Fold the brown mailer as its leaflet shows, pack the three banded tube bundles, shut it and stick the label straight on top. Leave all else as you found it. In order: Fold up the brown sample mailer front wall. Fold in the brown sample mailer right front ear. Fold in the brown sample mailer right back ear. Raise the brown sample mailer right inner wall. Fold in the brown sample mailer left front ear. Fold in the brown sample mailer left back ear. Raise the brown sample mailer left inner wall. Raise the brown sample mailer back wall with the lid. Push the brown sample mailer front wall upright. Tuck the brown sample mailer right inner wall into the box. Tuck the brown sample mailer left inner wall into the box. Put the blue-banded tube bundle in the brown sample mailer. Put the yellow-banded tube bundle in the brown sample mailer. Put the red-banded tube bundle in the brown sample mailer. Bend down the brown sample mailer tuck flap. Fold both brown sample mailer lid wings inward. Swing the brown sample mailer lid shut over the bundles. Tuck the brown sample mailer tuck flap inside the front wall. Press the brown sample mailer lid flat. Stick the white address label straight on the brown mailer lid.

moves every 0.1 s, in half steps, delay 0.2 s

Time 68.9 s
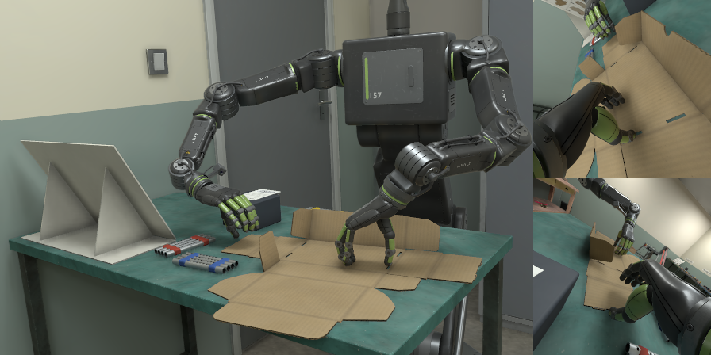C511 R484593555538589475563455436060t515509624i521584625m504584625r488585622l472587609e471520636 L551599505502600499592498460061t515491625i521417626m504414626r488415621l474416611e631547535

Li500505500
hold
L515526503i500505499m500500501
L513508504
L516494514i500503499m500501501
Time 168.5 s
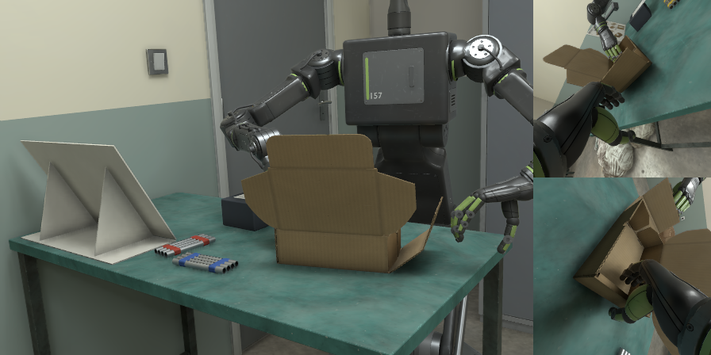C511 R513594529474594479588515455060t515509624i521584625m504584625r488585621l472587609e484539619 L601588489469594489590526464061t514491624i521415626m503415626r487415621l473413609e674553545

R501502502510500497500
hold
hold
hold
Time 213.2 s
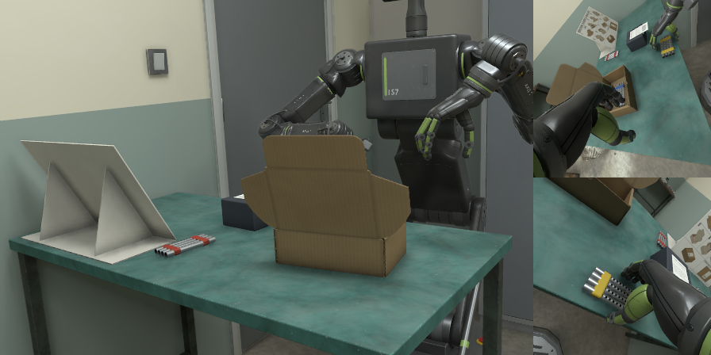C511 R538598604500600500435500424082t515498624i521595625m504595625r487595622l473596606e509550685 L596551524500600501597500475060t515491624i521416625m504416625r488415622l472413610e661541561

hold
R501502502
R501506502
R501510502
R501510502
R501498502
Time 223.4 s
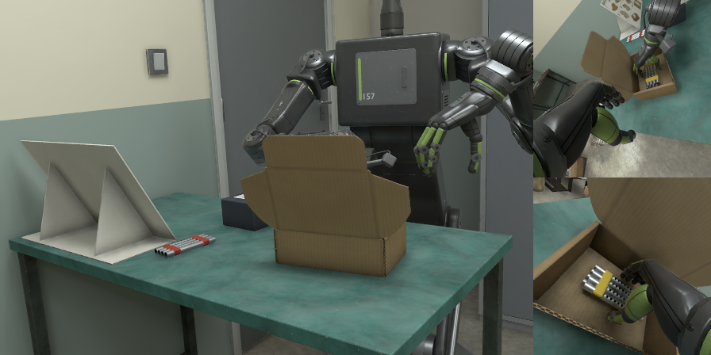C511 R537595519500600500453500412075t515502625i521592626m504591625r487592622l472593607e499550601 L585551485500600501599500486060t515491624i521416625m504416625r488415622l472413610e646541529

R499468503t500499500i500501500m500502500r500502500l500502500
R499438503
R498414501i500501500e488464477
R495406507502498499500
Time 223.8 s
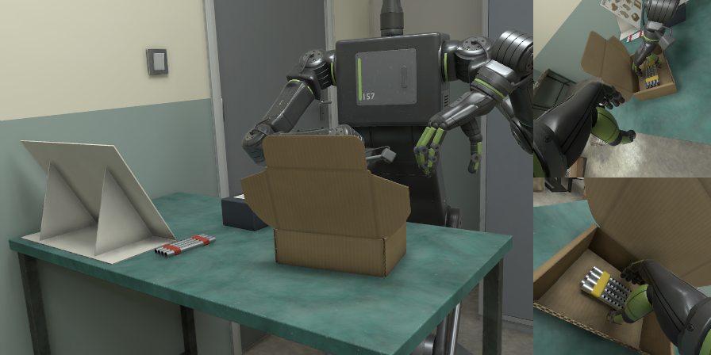C511 R537590519500600500453500412076t515501625i521592626m504592625r487593622l472595607e499550601 L585551485500600501599500486060t515491624i521416625m504416625r488415622l472413610e646541529

R474420527504488495500
R450444551508476489500
R436468563509470486500
R432482564509468486500
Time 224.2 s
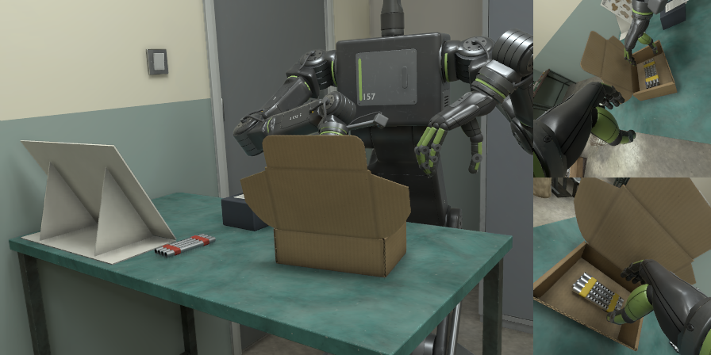C511 R533573523502600502458503409077t515501625i521593626m504593625r487594622l472595607e494543599 L585551484500600501599500486060t515491624i521416625m504416625r488415622l472413610e646541528

R428494557509466486500
R424498548506466490500e447474579
R416504539503466494500
R410510531500464496500
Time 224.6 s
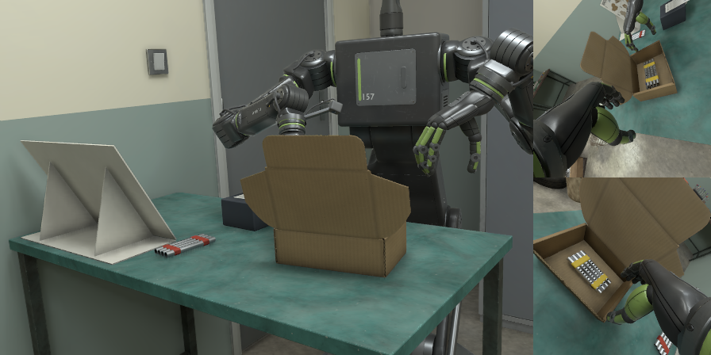C511 R518570536510599510483511402077t515501624i521593626m504593625r487594622l472595607e479539616 L585551485500600501599500486060t515491624i521416625m504416625r488415622l472413610e645541528

R407516525498464496500
R406518519497464499500
R405524517496464500500
R407528516495464503500
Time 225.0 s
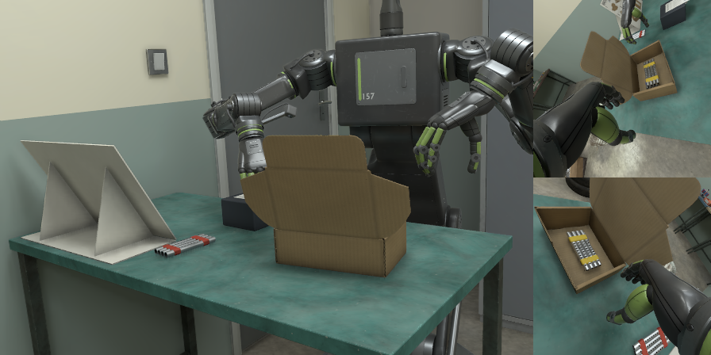C511 R498572542510599512510511401077t515501624i521593626m504593625r487594622l472595607e471534632 L585551485500600501599500486060t515491624i521416625m504416625r488415622l472413610e646541529

R408532518493464504500
R410534517493464504500
R411530519492466506500
R414520520489466506500
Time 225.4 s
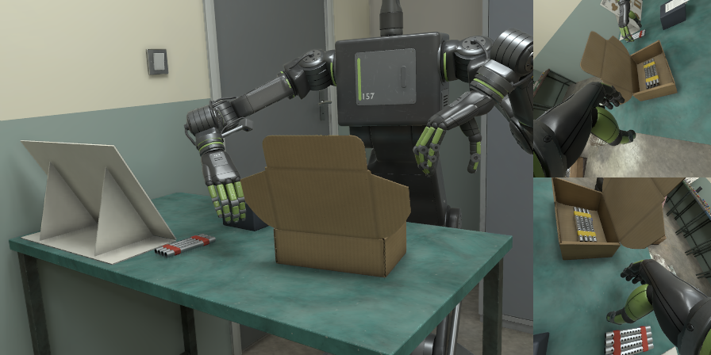C511 R477579546506599510535508407077t515501624i521593626m504593625r487594622l472595607e469533637 L585551485500600501599500486060t515491624i521416625m504416625r488415622l472413610e646541529

R418502524488464504500
R422488527488466504500
R442496523490474503500
R464510517494482501500
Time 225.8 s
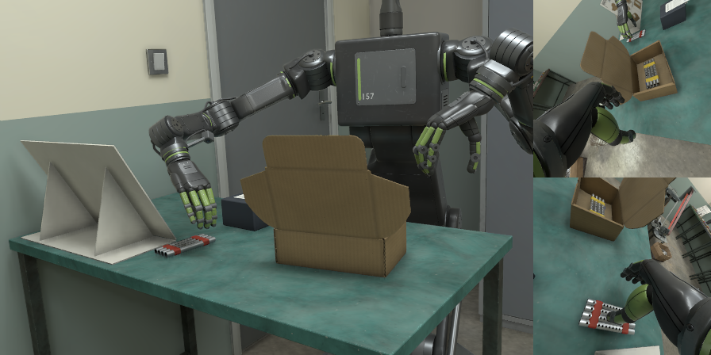C511 R458583550501600504558502419077t515501624i521593626m504593625r487594622l472595607e470533636 L584551485500600501599500486060t515491624i521416625m504416625r488415622l472413610e646541529

R485512510
hold
hold
hold
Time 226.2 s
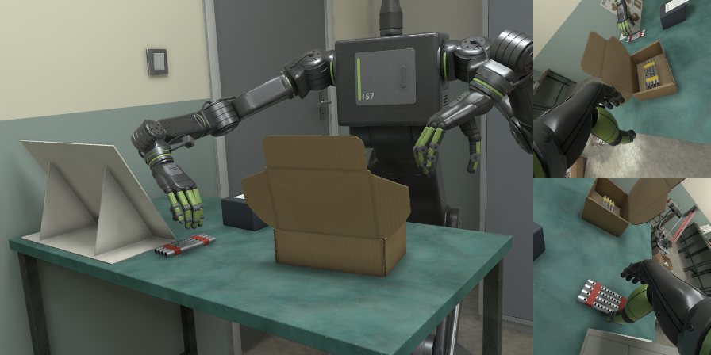C511 R450585553501600500567500425077t515501624i521593626m504593625r487594622l472595607e470532633 L584551485500600501599500486060t515491624i521416625m504416625r488415622l472413610e646541529

hold
hold
hold
R504496500
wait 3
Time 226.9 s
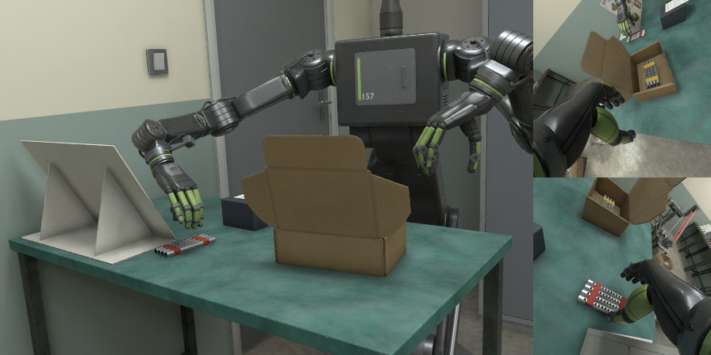C511 R451584553500600500566500425077t515501624i521593626m504593625r487594622l472595607e470532633 L584551485500600501599500486060t515491624i521416625m504416625r488415622l472413610e646541529

R500508504
R498520505
R498528505
R498532505
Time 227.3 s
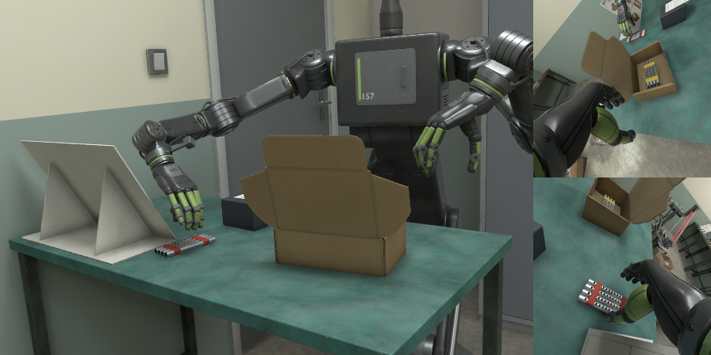C511 R451586554500600500567500425077t515501624i521593626m504593625r487594622l472595607e470533633 L585551485500600501599500486060t515491624i521416625m504416625r488415622l472413610e646541529

R499532503
R501534502
R503528501
R503520501
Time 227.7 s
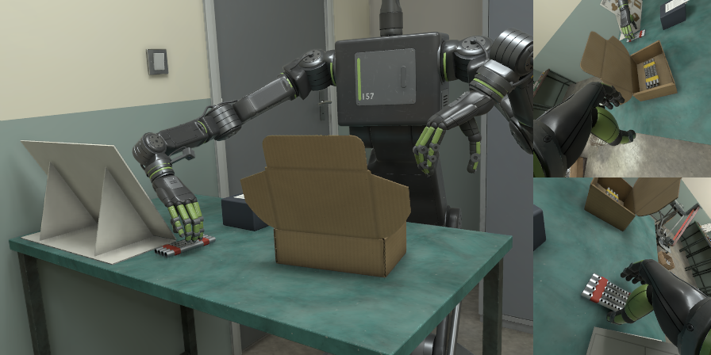C511 R450594554500600500566500425077t515501624i521593626m504593625r487594622l472595607e471535632 L584551485500600501599500486060t515491624i521416625m504416625r488415622l472413610e646541529

R503508501
hold
hold
hold
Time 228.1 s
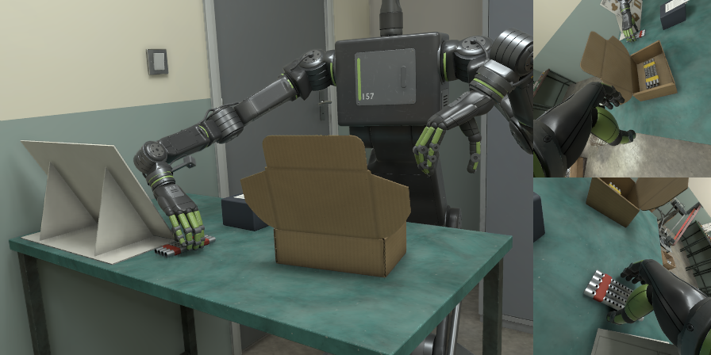C511 R450598554500600500566500425077t515501624i521593626m504593625r487594622l472595607e473537630 L584551485500600501599500486060t515491624i521416625m504416625r488415622l472413610e646541529

hold
R503502501
R503506501
R503508501
R501510502
R503498501
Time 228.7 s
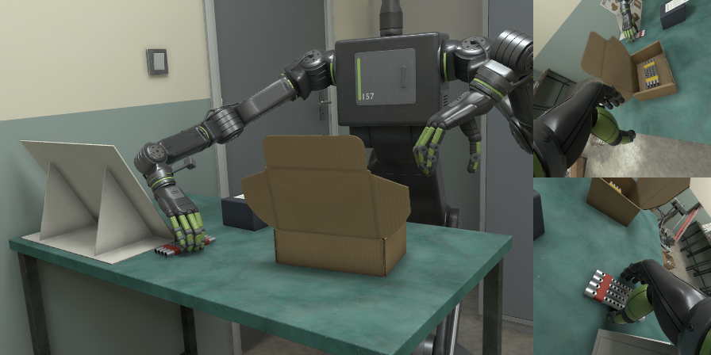C511 R450599554500600500567500425077t515501624i521593626m504593625r487594622l472595607e473537630 L585551485500600501599500486060t515491624i521416625m504416625r488415622l472413610e646541529

R502496504
Rm499500500
hold
hold
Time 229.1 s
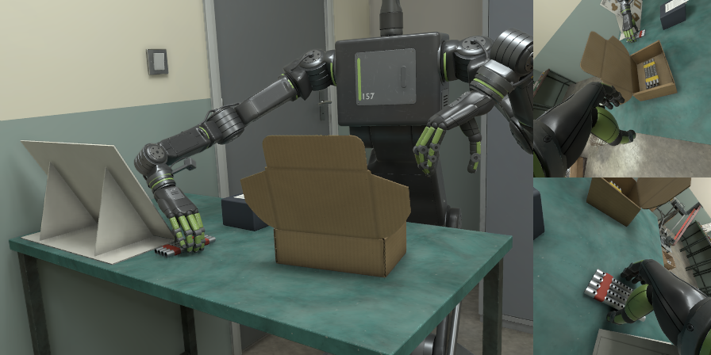C511 R450599554500600500566500425077t515501624i521593626m504594625r487594622l472595607e473538630 L585551485500600501599500486060t515491624i521416625m504416625r488415622l472413610e646541529

hold
Rt500501500m500499500r500499500l500501499
Rt500505500i500496500m500495500r500495500l500498501
Rl500493502
Rt500504500i500496500m500495500r500495500l500488502
Rt500504500i500496500m500495500r500495500l500491501
Rt500504500i500496500m500495500r500495500l500494500
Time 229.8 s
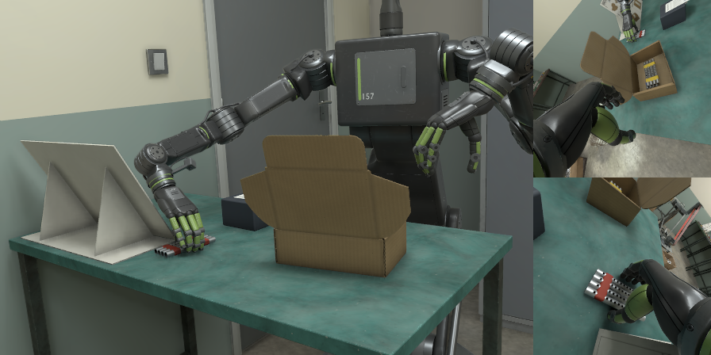C511 R450599554500600500566500425070t515504625i521590626m504590625r487590622l472593608e473538630 L585551485500600501599500486060t515491624i521416625m504416625r488415622l472413610e646541529

Rt500504500i500496500m500495500r500495500l500494500
Rt500504500i500496500m500495500r500495500l500494500
Rt500504500i500496500m500495500r500495500l500494500
Rt500499500i500496500m500495500r500495500l500494500
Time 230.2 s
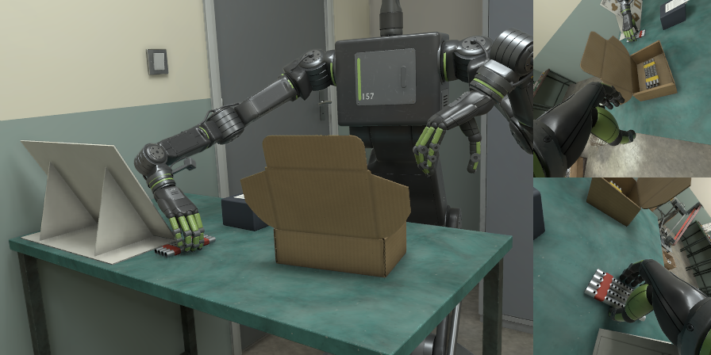C511 R450599554500600500566500425061t515509624i521585626m504584625r487584622l472581609e473538630 L585551485500600501599500486060t515491624i521416625m504416625r488415622l472413610e646541529

Ri500495500m500495500r500495500l500494500
Ri500495500m500501500r500501500l500494500
Ri500495500r500502500l500495500
Ri500494500l500495500
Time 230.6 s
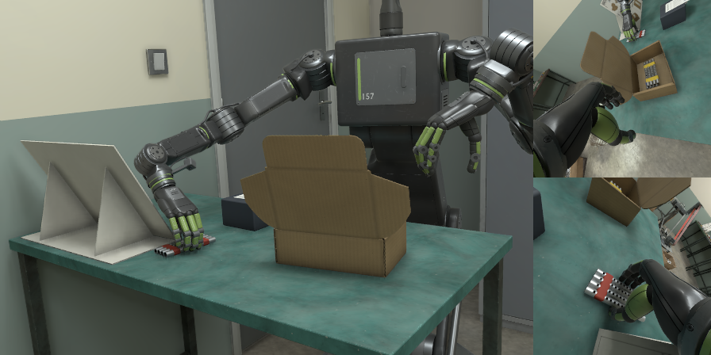C511 R450599554500600500566500425056t516508624i521580626m504579625r487579622l472573609e473538630 L585551485500600501599500486060t515491624i521416625m504416625r488415622l472413610e646541529

Rt500507500i500497500m500497500r500499500l500505500
Rt500517499i500494499m500494499
Rt501525497i500490498m500492499r501497499
Rt501524497i500488498r501497499
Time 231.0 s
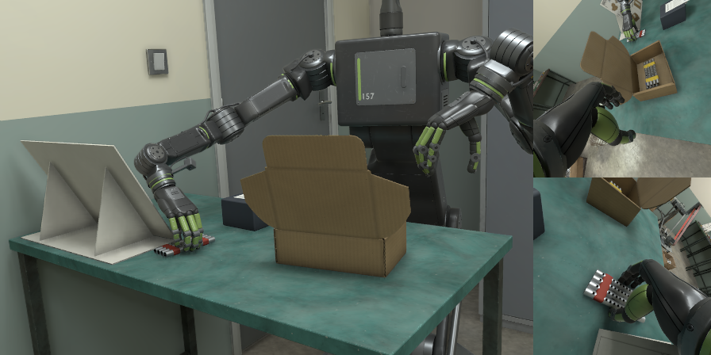C511 R450599554500600500566500425056t515507624i521576626m504580625r487581622l472569609e473538630 L585551485500600501599500486060t515491624i521416625m504416625r488415622l472413610e646541529

Rt502525496i499485497m501491498l500498500
Ri499484497r500497500
hold
hold
R504480500
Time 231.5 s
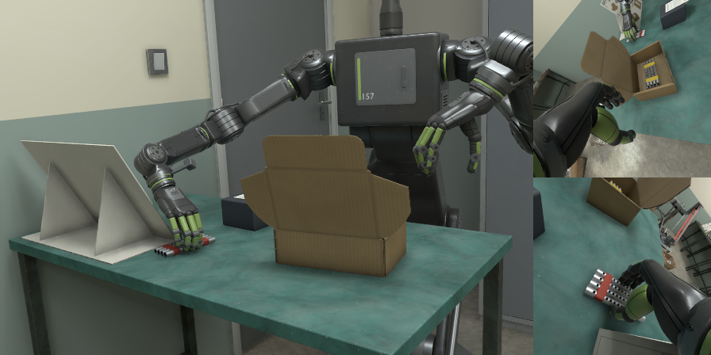C511 R450599554500600500566500425051t516511624i521577626m504578625r488579621l472573609e473538630 L584551485500600501599500486060t515491624i521416625m504416625r488415622l472413610e646541529

R511454499500502500500
R526432493501510502500
R551426485505520502500
R572442478507528501500
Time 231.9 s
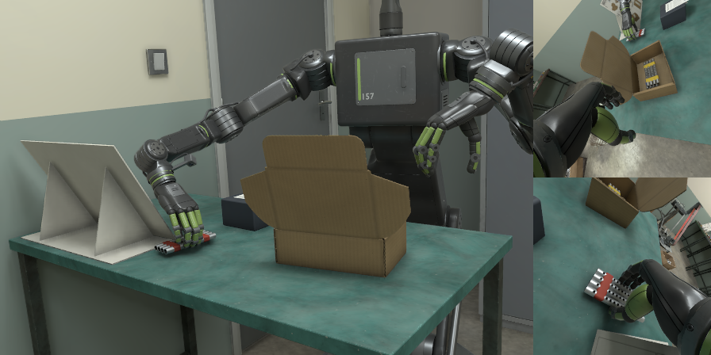C511 R451595554500600501566500425051t516511624i521577626m504578625r488578621l473572609e472537631 L584551485500600501599500486060t515491624i521416625m504416625r488415622l472413610e646541529

R583464473507532501500
R586478474506534499500
R586482474506536499500
R584476479505536497500
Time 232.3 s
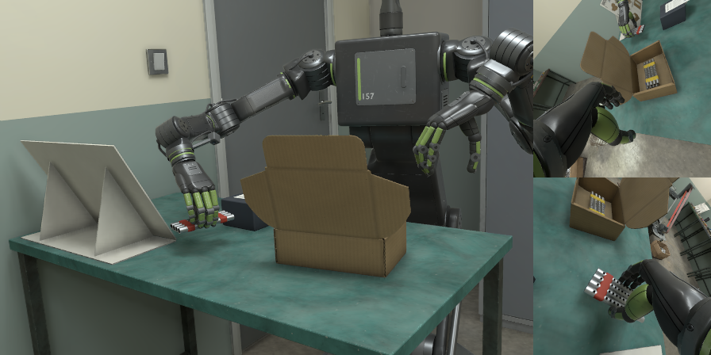C511 R464584549499600505551505414051t516511624i521577626m504578625r488578621l473572609e470535638 L585550485500600501599500486060t515491624i521416625m504416625r488415622l472413610e646541529

R580462485501534497500
R580460485499534498500e499494489
R582466480497536499500e505502475
R585476469496536500500
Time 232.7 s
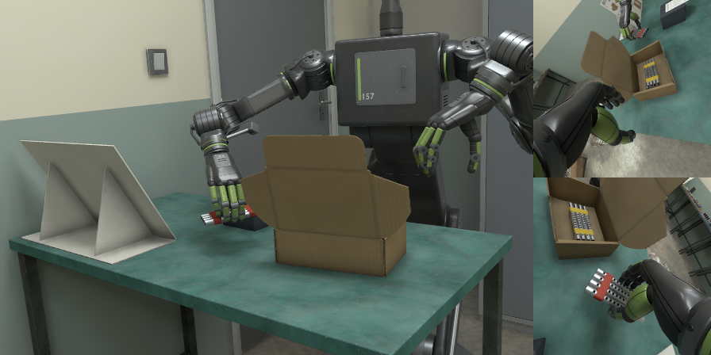C511 R482578544502600508526507404051t516511624i521577626m504578625r488578621l473572609e470535638 L585551485500600501599500486060t515491624i521416625m504416625r488415622l472413610e646541529

R586488462496536500500t500525496i500485497m500492499
R588492457496536502500
R589490454496536502500
R590486456495534503500
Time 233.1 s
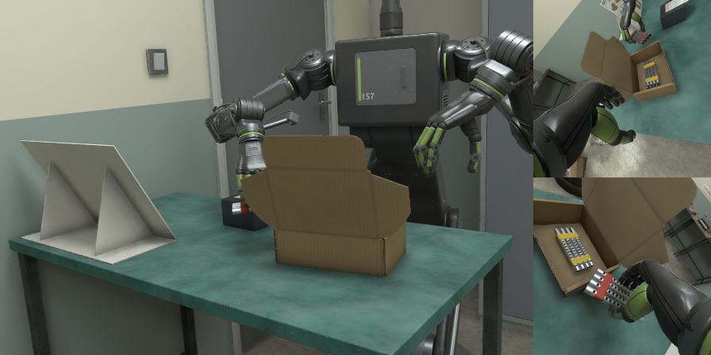C511 R501574538504600504500504400051t516511624i521577626m504578625r488578621l472572609e473538631 L585551485500600501599500486060t515491624i521416625m504416625r488415622l472413610e645541529

R591484458496534505500
R591488458498536505500
R587496459498534505500
R575524466497530504500
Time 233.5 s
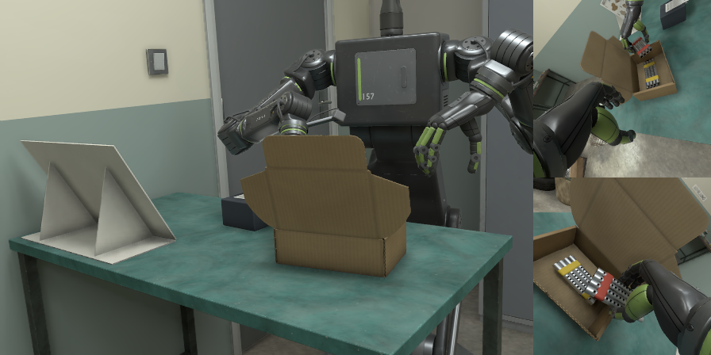C511 R520572527503600500474501404051t516511624i521577626m504578626r488578621l472572609e484544613 L585551485500600501599500486060t515491624i521416625m504416625r488415622l472413610e645541529

R557560475499522503500e560522464
R534572487500514500500e541524488
R513560495e522522502
R505550502500502500500e513518507
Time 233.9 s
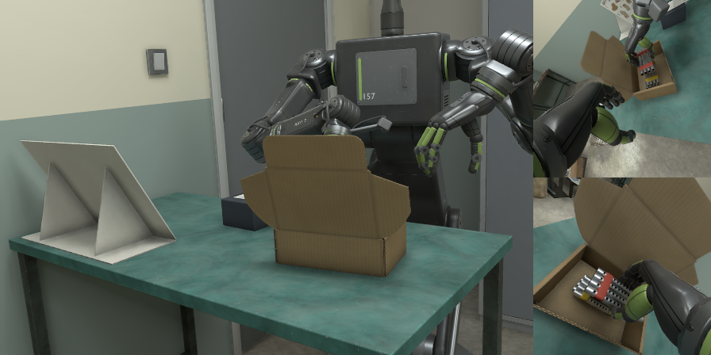C511 R537578519500600500453500412051t516511624i521577626m504578626r488578621l472572609e500548599 L585551485500600501599500486060t515491624i521416625m504416625r488415622l472413610e646541529

R501534502
R501520502
hold
hold
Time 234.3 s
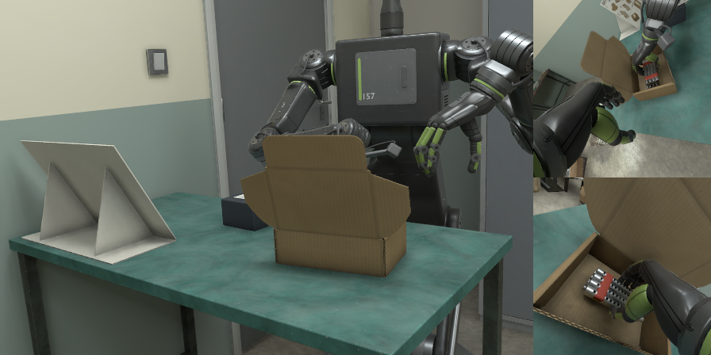C511 R539590518500600500450500413051t516511624i521577626m504578626r488578621l472572609e504552600 L585551485500600501599500486060t515491624i521416625m504416625r488415622l472413610e646541529

hold
Rt500518498i500489498m500494498
Rt500505500i500497500m500498500r500499500
Rt500499500i500501500m500501500r500501500l500501500
Rt500497500i500504500m500504500r500504500l500504500
Rt500496500i500507500m500507500r500507500l500507500
R499500503t500489500i500516500m500514500r500513500l500520499
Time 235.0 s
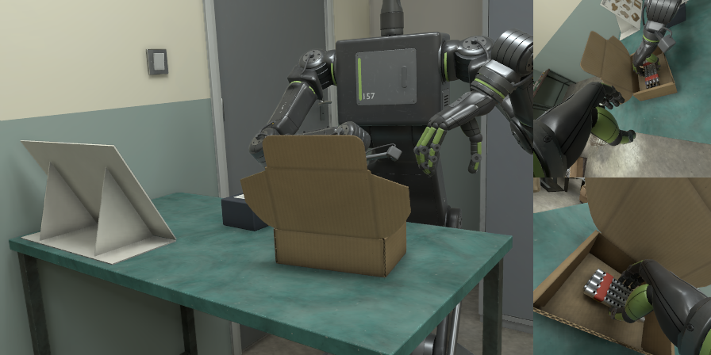C511 R539591518500600500450500413055t516509625i521578626m504579626r488579621l473573609e504553600 L585551485500600501599500486060t515491624i521416625m504416625r488415622l472413610e646541529

Rt499493500i500512500m500511500
Rt499497500i500506500
Rm500501500
Rt500501500i500499500
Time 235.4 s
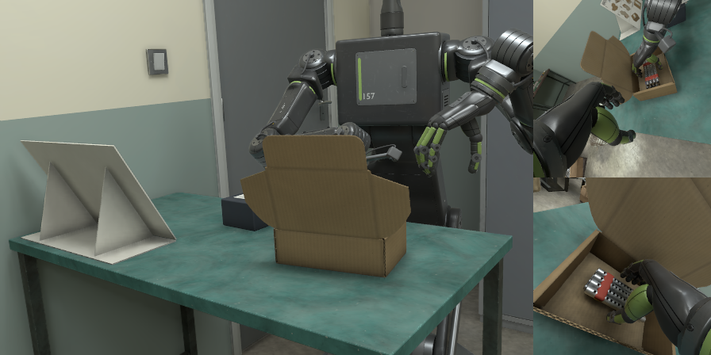C511 R539591518500600500450500413077t515500625i521593626m504592626r488592622l472593608e504553600 L585551485500600501599500486060t515491624i521416625m504416625r488415622l472413610e646541529

Rt500501500
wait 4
R497498504
hold
hold
R499494503m500499500r500499500l500498501 L499498503500498500500t500498500i500502500m500501500r500501500
R499470503t500511500i500490500m500488500r500488500l500488501 L498504496504492500500t500488500i500513500m500512500r500512500l500511500
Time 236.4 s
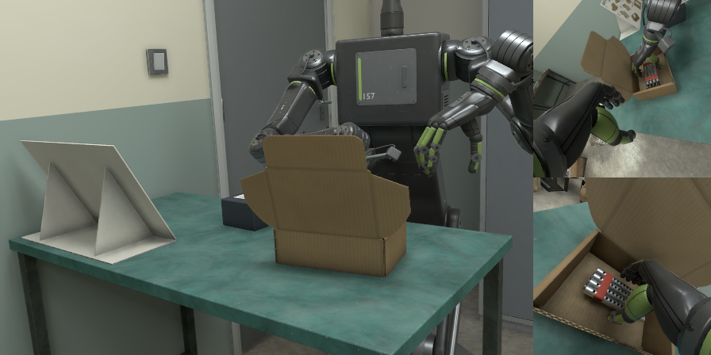C511 R539591518500600500450500413075t515501625i521592626m504592626r488592621l473592608e504553600 L585551485500600501599500486060t515491624i521416625m504416625r488415622l472413610e646541529

R497442504498500501500l500488501 L498510492509484500500t500488500
R496418502496500502500t500510500i500490500m500488500r500488500l499489500 L494514489511476499500t500489500i500512500m500512500r500512500l500509499
R493406499496500500500t500509500i500491500r500495500l499497500 L495518487513472500500t500496500i500504500r500505500
R481404494488498502500t500508500i500495500m500494500r500495500l500498500e477462485 L494518485516470501500t500498500i500503500m500504500r500504500l500504500
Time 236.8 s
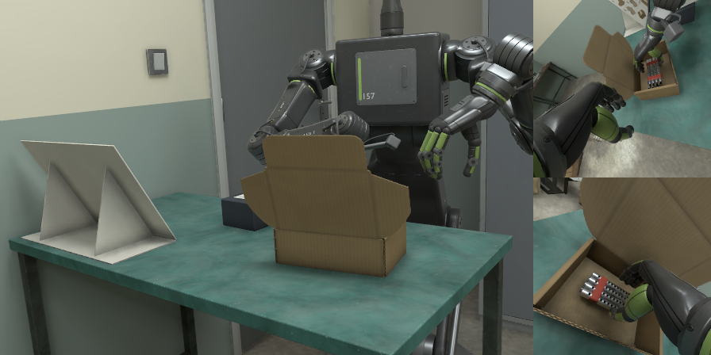C511 R538583518499600499450499413056t515511625i521583626m504581626r488582622l473580609e503551599 L585552483500600505600501494039t515481624i521427625m504426626r488426622l473424610e645541529

R469408491480496506500t500503500i500495500 L494516485516468501500t500497500l500504500
R466412495477494507500t500499500m500499500r500497500 L493514486513470500500t500499500i501500500
R470410498478494509500t500504499i500496499m500498499 L494512489514470502500t500495499i500502500m500502499
R468412499480498508500t500502500i500500499m500500499 L495508491514470502500t500498500i500501500m500501500
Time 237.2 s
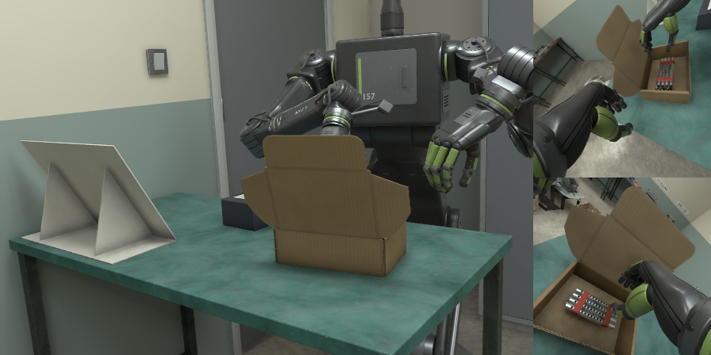C511 R534563516497599488452488413042t515518625i521575626m504575626r488576622l473577609e498544597 L583557480497598517598500518030t515477624i521431625m504431626r488431622l473428609e644542529

R466412495483500506500e473464500 L495502491514470502500t500495499i500503499m500501499
R457418482m500501500e479454490 L492496493514468502500t500501500i500499500m500499500
R449426466499502503500e488448481 L490492494513470504500
R441432456502502504500 L492490493513470504500t500502501
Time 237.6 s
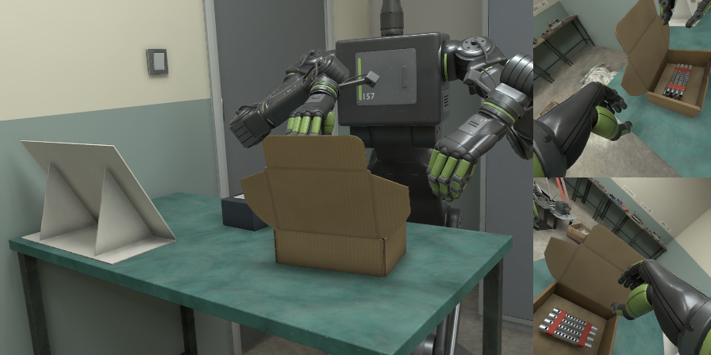C511 R526543514491596474455473415040t515519625i521574625m504574625r488575622l473577609e492537597 L582558477491596527592498540025t515473624i521433625m504433625r488431622l473429609e643543530

R444436452505502504500 L493486490514470506500
R455448460505502502500 L492480488514470506500
R466462470503502501500 L487476489514470506500
R477490482501502502500 L481470490513470507500
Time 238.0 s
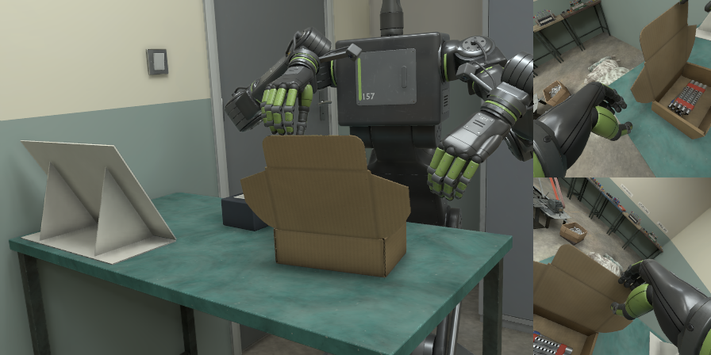C511 R514529504489597477454475415040t515519625i521575625m504575625r488575622l473577609e490525593 L580556475480592534580495560028t515475624i521432625m504432625r488431622l473429609e642544530

R489512492 L475464491513470507500
R497514499 L471458492512470505500
L471456492513470504500
L475462495511474503500
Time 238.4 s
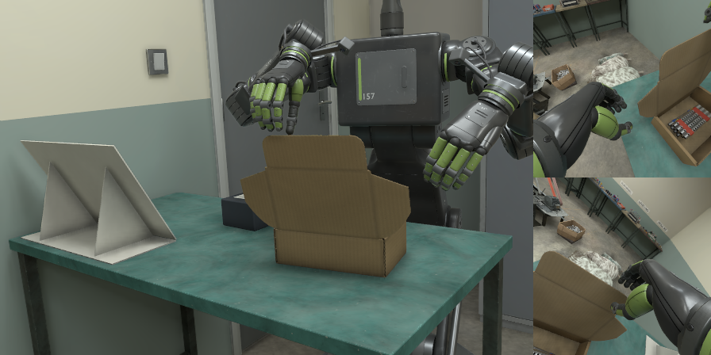C511 R510528500488597479453476415040t515519625i521575625m504575625r488575622l473577609e491522590 L575550472467587538565491576028t515475625i521432625m504432625r488431622l473429609e639543530

L480470497508480503500
L486478498506486503500
L489484501504490503500
L495490503
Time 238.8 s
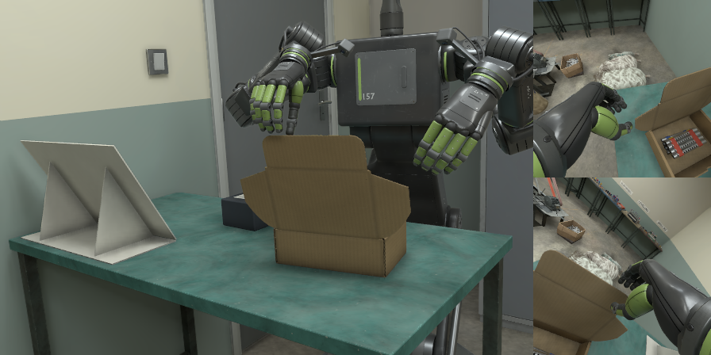C511 R510528500488597478453475415040t515519625i521575625m504575625r488575622l473577609e491522591 L569542471459583538550486585028t515475625i521432625m504432625r488431622l473429609e635540528

hold
L499498503
hold
hold
hold
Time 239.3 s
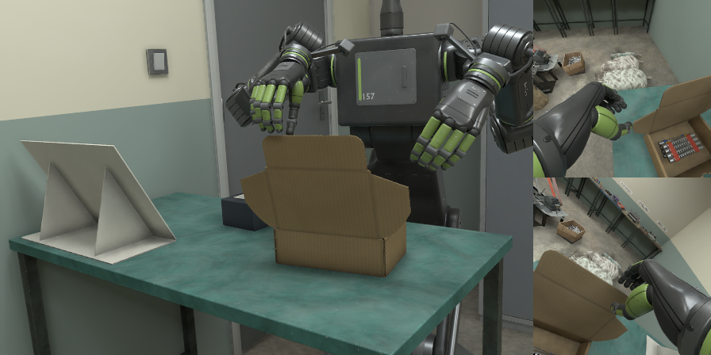C511 R510528500488597478453475415040t515519625i521575625m504575625r488575622l473577609e491522591 L568541470457582537548486587028t515475625i521432625m504432625r488431622l473429609e634540528

hold
L500496504
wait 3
R496506500t500506500i500496501m500496501r500495500l500496500
R495516498
R494522497502500499500t500506500i500496500m500495500r500495500l500496500
R493524495t500505500i500494500m500494500r500495500l500496500
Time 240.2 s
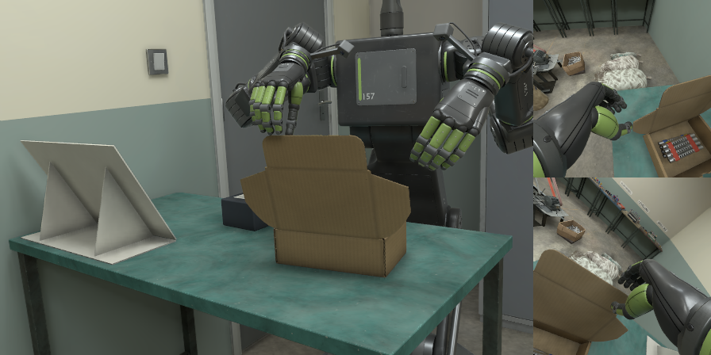C511 R510530500488597478453475415036t515522625i521573626m504573626r488572622l473575609e491523591 L568541471457582537548486587028t515475625i521432625m504432625r488431622l473429609e634540528

R495524496498498501500t500505500i500494500m500494500r500495500l500496500
R497520499t500505500i500495500m500494500r500495500l500495500
R499512503493500504500t500505500i500494500m500494500r500495500l500495500 L499496503
R499506503489500506500t500505500i500494500m500494500r500495500l500495500
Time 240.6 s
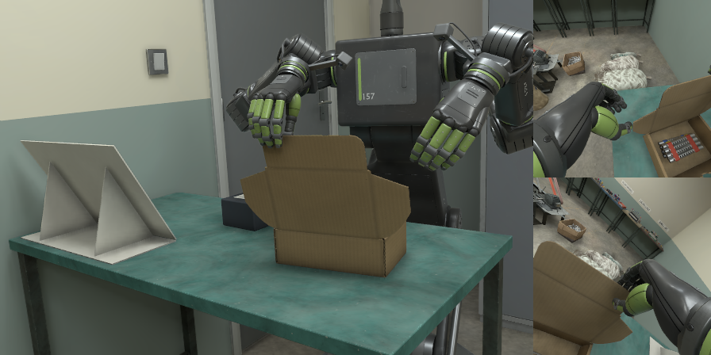C511 R508535498488597478454475415022t515529625i521566626m504566626r488566622l473570609e491525592 L568541470457582537548486587028t515475625i521432625m504432625r488431622l473429609e634540528

R500502504488500506500t500505500i500494500m500494500r500495500l500495500
R501500506488500506500t500505500i500493500m500494500r500495500l500495500
R500498504486500507500t500506500i500494500m500494500r500495500l500495500
R501498506486500507500t500501499i500498499m500494499r500495500l500494500
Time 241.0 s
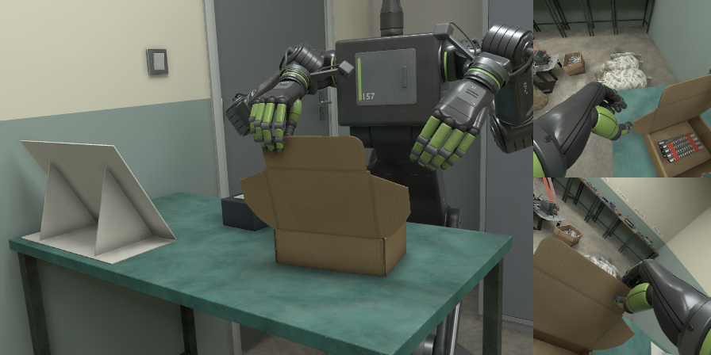C511 R508537498484594471455467417009t516534625i521559626m504558626r488560622l473564609e490529594 L568541470457582537548486587028t515475625i521432625m504432625r488431622l473429609e634539528

R504500512482500509500t500505498i500496498m500499499r500492500l500490500e490512516
R508500516479500511500t500510497i499494498m500500499
R513498525475500513500t501514496i499492498m501499499r500498499
R514498531470500516500t501515496r501496498
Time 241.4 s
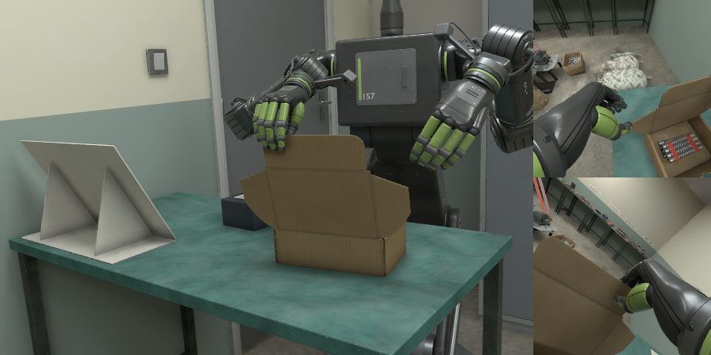C511 R509536499478589460458454422006t515534625i521557626m504554625r487554623l472555610e489531597 L568541470457582537548486587028t515475625i521432625m504432625r488431622l473429609e634539528

R515500533468500517500
R514504531466500517500r501497498
R512508528466500517500r500496498
R511514526468500517500e500532531
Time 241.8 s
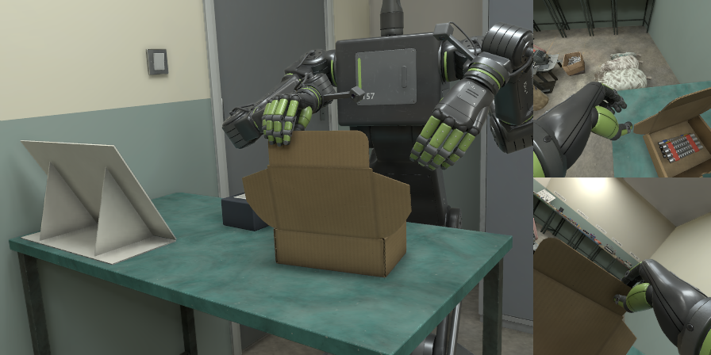C511 R512535505468575442465434434005t515535625i521558626m504553625r487554623l472552610e487538604 L568541471457582537548486587028t515475625i521432625m504432625r488431622l473429609e634539528

R509522522472500515500e502532530
R508530520475500513500e506534529
R506538517480502510500e507530523
R504536512488502506500t501509497i500492497m500496498r502494497
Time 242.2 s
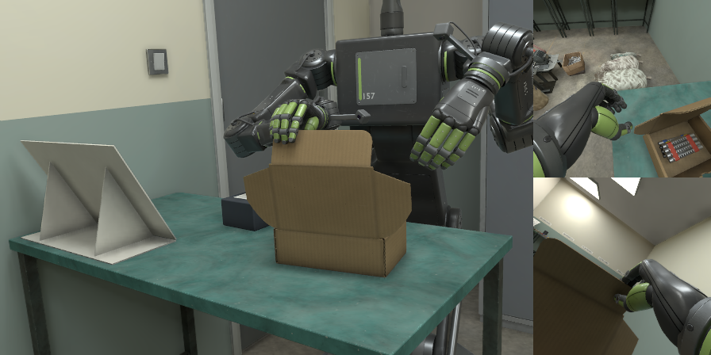C511 R514536509461557428473418449004t515537625i521558626m504554625r487554622l472552610e486545611 L568541471457582537548486587028t515475625i521432625m504432625r488431622l473429609e634539528

R503526505493500504500
hold
hold
hold
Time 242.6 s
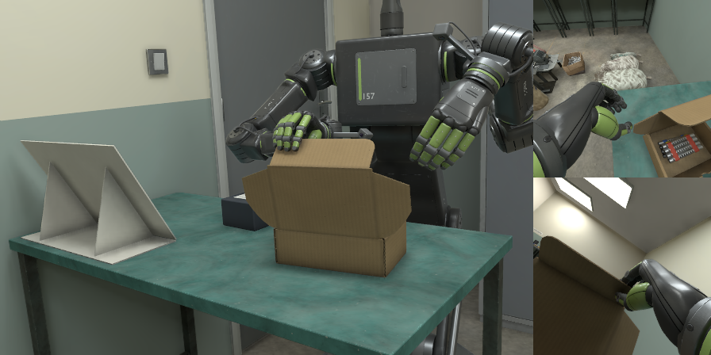C511 R515541511458546422479411459000t516541624i521555625m504555625r488555622l471551609e487549614 L568541471457582537548486587028t515475625i521432625m504432625r488431622l473429609e634539528

Rt500506497i499495498m500495497r500495498l503500500
Rt500504498i499496499m500496498r500496498l502500500
R501514502t500502500i500499500m500499500r500499499l501500500
R501518502t500499500i501501500m500501500r501501500l500501500
R499524503t500497500i501503499m500503500r500503500l499504500
R501526502t500494500i500504499m500504499r500504500l501505500
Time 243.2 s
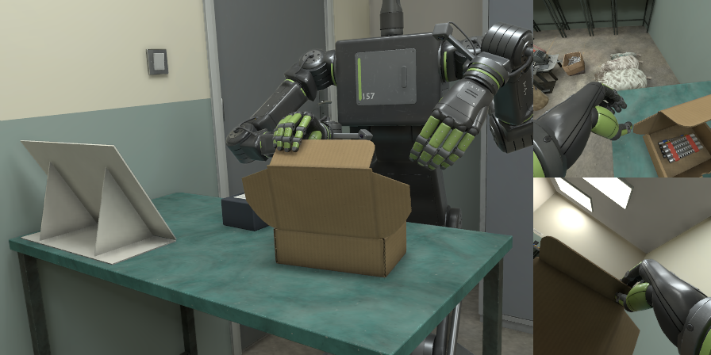C511 R515541511458546422479411459000t516541623i521555626m504555625r487555622l471551609e488550615 L568541471457582537548486587028t515475625i521432625m504432625r488431622l473429609e634539528

R501528502t500487501i500511500m500512500r500514500l502521500
R501528502503500496500t500488501i499511499m500511499r500512499l504517499
R501526502i499508499m500508499r501508498l504517498
R501524502504500498500r501502498l504509498
